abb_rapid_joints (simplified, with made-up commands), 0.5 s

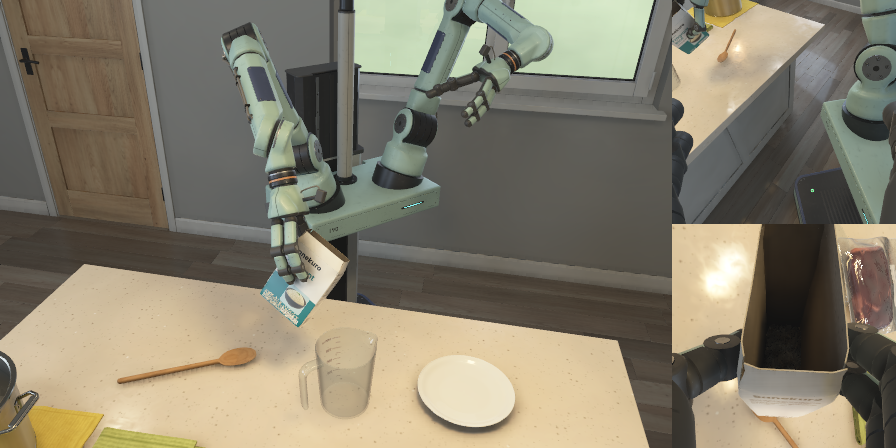R joints 41 8 20 101 -29 39 23, 610 -520 235, 53 -8 -85, 54 -74 40, 43, tips 0 -32 176, 15 33 178, -15 33 178. L joints -9 -2 -2 108 10 100 -38, 387 61 430, -17 -85 -50, -98 17 5, 152, tips 0 92 177, 15 -91 178, -15 -91 178. Torso joints 538. Camera 1475 -984 906, -73 46 -50, 53 85 0
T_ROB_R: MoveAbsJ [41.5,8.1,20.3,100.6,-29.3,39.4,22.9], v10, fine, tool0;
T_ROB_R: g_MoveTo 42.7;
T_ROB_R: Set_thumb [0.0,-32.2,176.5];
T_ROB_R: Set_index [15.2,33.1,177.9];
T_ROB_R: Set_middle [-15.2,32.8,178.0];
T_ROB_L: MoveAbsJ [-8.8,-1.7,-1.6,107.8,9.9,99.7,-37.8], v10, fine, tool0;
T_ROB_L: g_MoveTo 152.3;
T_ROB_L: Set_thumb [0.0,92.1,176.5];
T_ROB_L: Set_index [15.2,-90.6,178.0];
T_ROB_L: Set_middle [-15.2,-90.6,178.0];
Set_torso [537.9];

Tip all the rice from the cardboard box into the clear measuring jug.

T_ROB_R: MoveAbsJ [27.7,19.7,12.4,83.7,-53.5,52.4,19.2], v200, fine, tool0;
T_ROB_R: g_MoveTo 27.8;
T_ROB_R: Set_thumb [0.0,-20.9,173.5];
T_ROB_R: Set_index [15.2,24.2,176.0];
T_ROB_R: Set_middle [-15.2,24.9,176.1];
T_ROB_L: MoveAbsJ [-8.7,-1.7,-1.6,107.8,9.8,99.8,-37.9], v10, fine, tool0;
